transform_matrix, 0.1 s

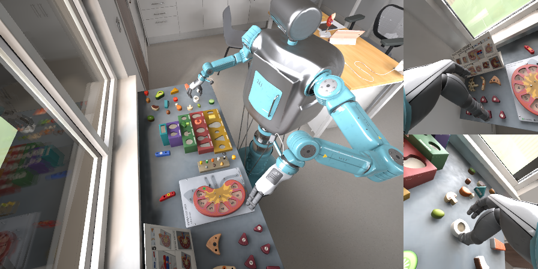R 288 -490 52, 0 0 -100, 97 -24 0, 53, tips 15 13 124, 24 81 125, 6 81 125. L 458 406 374, 0 0 -100, -96 -26 0, 96, tips 15 12 123, 21 -106 124, 4 -106 125. Base. Camera 731 551 1032, -25 -56 -79, -89 46 -4
right matrix: 0.243 0.970 0.001 0.288 0.970 -0.243 0.003 -0.490 0.003 0.000 -1.000 0.052; gripper: 0.053; thumb: 0.015 0.013 0.124; index: 0.024 0.081 0.125; middle: 0.006 0.081 0.125
left matrix: 0.263 -0.965 0.002 0.458 -0.965 -0.263 -0.004 0.406 0.004 -0.001 -1.000 0.374; gripper: 0.096; thumb: 0.015 0.012 0.123; index: 0.021 -0.106 0.124; middle: 0.004 -0.106 0.125
base: 0.000 0.000 0.000

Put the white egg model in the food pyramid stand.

right matrix: 0.253 0.967 0.003 0.287 0.967 -0.253 -0.004 -0.490 -0.003 0.004 -1.000 0.045; thumb: 0.015 0.012 0.124
left matrix: 0.263 -0.965 0.002 0.459 -0.965 -0.263 -0.004 0.406 0.004 -0.001 -1.000 0.374
